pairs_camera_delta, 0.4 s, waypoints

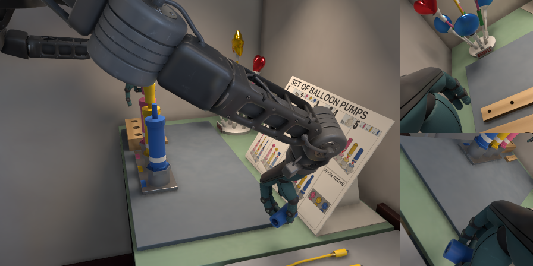R 175 172 744, 20 93 31, -57 -15 81, 22, tips 15 27 124, 24 63 125, 5 66 125, -10 41 57. L -224 -118 1305, 1 93 38, -90 17 -41, 61, tips 15 -9 125, 23 -84 126, 6 -85 126, -10 -40 66. Base. Camera 1285, -1 -92 -38

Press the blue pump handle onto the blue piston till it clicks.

R: position x=+0 y=-1 z=+0 rotation rx=+0.1 ry=+0.0 rz=+0.1 grip=-14 thumb thumb_x=+4 thumb_y=+36 thumb_z=-16 index index_x=-4 index_y=-21 index_z=-8 middle middle_x=+0 middle_y=-18 middle_z=-8 ring ring_x=+0 ring_y=+0 ring_z=+0 | L: position x=+0 y=+0 z=+0 thumb thumb_x=+0 thumb_y=+0 thumb_z=+0 index index_x=+1 index_y=+0 index_z=+0 middle middle_x=+0 middle_y=-1 middle_z=+0 ring ring_x=+0 ring_y=+0 ring_z=+0 | base forward=-1 left=+0 turn_left=+0.0
